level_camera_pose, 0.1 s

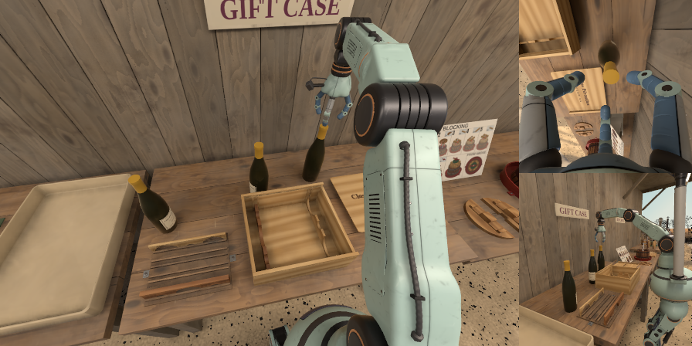R 248 411 633, 0 100 -1, 43 1 90, 70, tips 0 -43 147, 37 22 147, -37 21 146. Base. Camera 1563, 0 75 66, 100 0 0
R562603408500600499543501590070t500500500i500500500m500500500 B500500500

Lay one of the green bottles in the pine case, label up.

R562606411500600500538500592070
